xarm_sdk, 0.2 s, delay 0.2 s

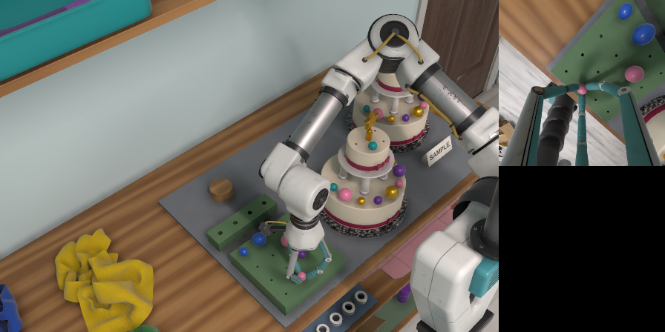R 319 123 76, 0 0 -100, 28 -96 0, 16, tips 0 -13 200, 14 8 199, -12 7 200. Camera -177 645 1158, 56 -44 -71, -65 -76 -4
arm.set_servo_cartesian([319.2, 122.7, 75.7, -179.9, -0.2, 16.1])
arm.set_gripper_position(76)
arm.move_thumb(0.0, -12.9, 199.5)
arm.move_index(13.6, 8.0, 199.4)
arm.move_middle(-12.1, 7.1, 199.7)

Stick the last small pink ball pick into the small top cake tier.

arm.set_servo_cartesian([325.0, 110.5, 120.9, -180.1, -0.2, 14.8])
arm.set_gripper_position(4)
arm.move_thumb(0.0, -8.7, 198.8)
arm.move_index(8.0, 4.3, 197.9)
arm.move_middle(-5.8, 3.5, 197.8)
